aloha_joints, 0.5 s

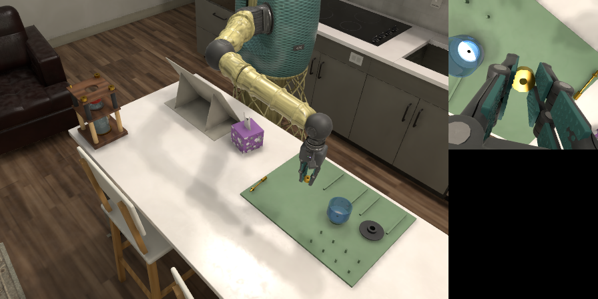R joints 104 39 68 67 106 82 -104, 932 -356 235, 0 1 -100, -78 -63 -1, 23. Torso joints 763. Base. Camera 1727 -992 1250, -69 27 -67, 36 93 1
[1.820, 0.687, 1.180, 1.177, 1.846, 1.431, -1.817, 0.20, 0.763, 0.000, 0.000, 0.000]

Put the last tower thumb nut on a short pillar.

[1.871, 0.762, 1.196, 1.024, 1.845, 1.549, -2.350, 0.00, 0.763, 0.000, 0.000, 0.000]
